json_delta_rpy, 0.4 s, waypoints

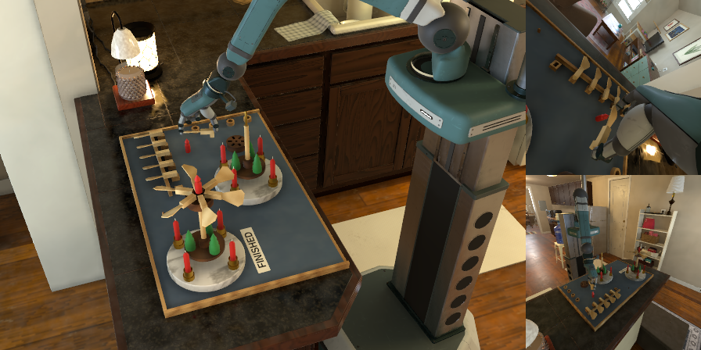R 561 -343 1008, -11 -13 -99, 92 -38 -5, 54, tips 14 0 124, 15 95 126, 7 44 63. Base. Camera 955 994 2008, -31 -70 -65, -91 41 -1

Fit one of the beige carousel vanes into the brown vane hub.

{"arm": {"position": {"x": -50.3, "y": -4.6, "z": -18.0}, "rotation": {"roll": -0.1, "pitch": 0.2, "yaw": -3.2}, "grip": 0.41, "thumb": {"thumb_x": 0.2, "thumb_y": 15.6, "thumb_z": 0.4}, "index": {"index_x": 0.6, "index_y": -15.0, "index_z": 1.1}, "middle": {"middle_x": 0.0, "middle_y": 1.0, "middle_z": 0.0}}}
